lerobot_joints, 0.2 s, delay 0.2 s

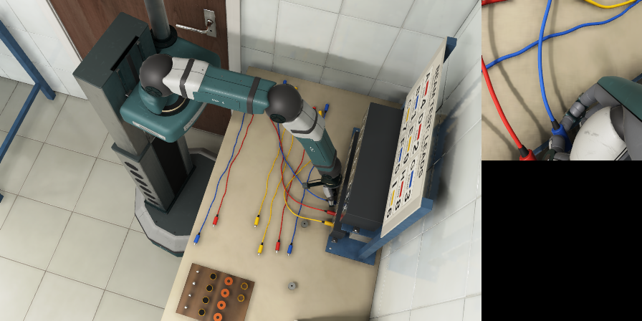R joints -10 79 77 8 -109, 633 69 852, 50 -49 -72, -22 73 -65, 2, tips 20 35 106, 19 58 107, 7 46 63. Torso joints 877. Base. Camera 575 -499 2420, -18 33 -93, 88 47 -1
{"j1.pos": -10.5, "j2.pos": 79.2, "j3.pos": 77.0, "j4.pos": 8.2, "j5.pos": -108.9, "grip.pos": 2, "thumb_x.pos": 19.6, "thumb_y.pos": 34.7, "thumb_z.pos": 106.0, "index_x.pos": 18.6, "index_y.pos": 57.7, "index_z.pos": 107.4, "middle_x.pos": 6.8, "middle_y.pos": 45.5, "middle_z.pos": 62.6, "t1.pos": 877.0, "forward.pos": 0.0, "left.pos": 0.0, "turn_left.pos": 0.0}

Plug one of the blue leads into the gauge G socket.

{"j1.pos": -10.3, "j2.pos": 79.4, "j3.pos": 75.4, "j4.pos": 9.2, "j5.pos": -108.9, "grip.pos": 0, "thumb_x.pos": 19.2, "thumb_y.pos": 50.0, "thumb_z.pos": 98.0, "index_x.pos": 21.4, "index_y.pos": 42.5, "index_z.pos": 98.3, "middle_x.pos": 6.8, "middle_y.pos": 45.5, "middle_z.pos": 62.7, "t1.pos": 877.2, "forward.pos": 0.1, "left.pos": 0.0, "turn_left.pos": 0.0}
